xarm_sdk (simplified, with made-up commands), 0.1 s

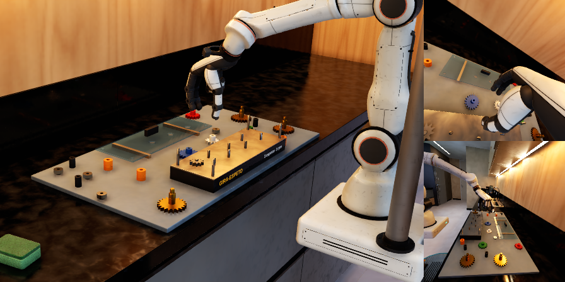R 592 11 173, -2 0 -100, 94 -34 -2, 78, tips 22 16 177, 33 116 178, 9 114 178, -14 57 94, -30 55 85. Base. Camera -362 1471 736, 50 -79 -36, -83 -55 5
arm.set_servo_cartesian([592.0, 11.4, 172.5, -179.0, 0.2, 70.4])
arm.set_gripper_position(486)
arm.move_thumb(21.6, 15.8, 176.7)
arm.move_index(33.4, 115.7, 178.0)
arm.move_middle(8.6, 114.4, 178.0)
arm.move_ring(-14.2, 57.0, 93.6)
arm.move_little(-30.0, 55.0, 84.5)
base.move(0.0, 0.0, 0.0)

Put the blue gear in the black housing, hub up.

arm.set_servo_cartesian([613.0, 25.0, 124.9, -180.2, 0.2, 64.4])
arm.set_gripper_position(369)
arm.move_thumb(21.6, 25.8, 176.7)
arm.move_index(33.4, 103.7, 178.0)
arm.move_middle(8.6, 102.3, 178.0)
arm.move_ring(-14.3, 57.2, 93.6)
arm.move_little(-29.6, 54.8, 85.0)
base.move(0.0, -0.1, 0.0)
